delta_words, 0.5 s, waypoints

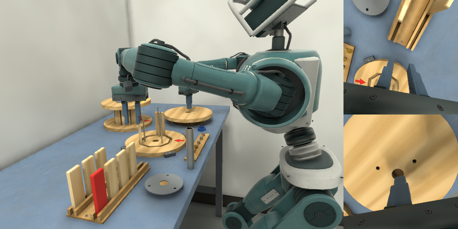R 79 344 1332, 0 100 0, 73 0 69, 0. L -145 252 823, -1 100 1, -99 -1 12, 28. Base. Camera 424, -1 28 96, 100 5 0

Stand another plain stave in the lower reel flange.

R right 0 tipaway 0 L down 9 near 114 tipnear 1 cw 12
